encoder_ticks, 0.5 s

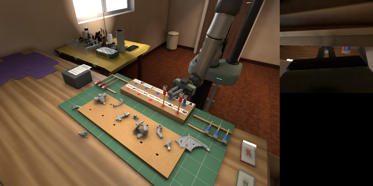R joints -11 47 -9 134 19 -93 6, 592 -38 69, 97 -24 8, 24 97 0, 11. Torso joints 449. Base. Camera 1122 138 491, -66 -44 -61, -56 83 0
1920,2586,1946,3571,2268,987,2121,11,449,0,0,2048

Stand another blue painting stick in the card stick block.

1917,2585,1949,3585,2273,974,2123,25,449,0,0,2048
